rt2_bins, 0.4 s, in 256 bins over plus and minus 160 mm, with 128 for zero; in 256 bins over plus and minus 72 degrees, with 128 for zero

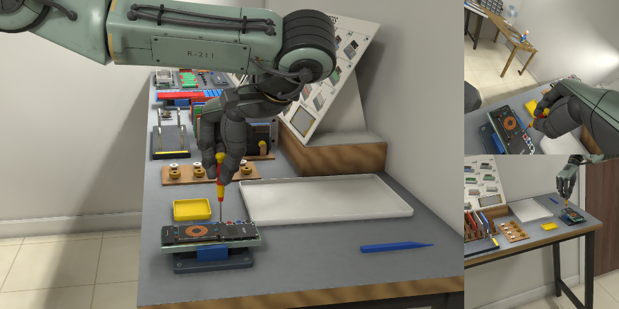R 594 -186 138, -1 15 -99, -3 99 15, 0, tips 21 45 148, 31 67 150, 8 63 149, -14 51 70. Base. Camera 245 -787 425, 49 80 -35, 85 -52 0

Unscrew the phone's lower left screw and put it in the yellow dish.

0 129 128 132 128 128 134 255 128 128 128 128 128 128 128 128 128 128 128 128 128 128 128
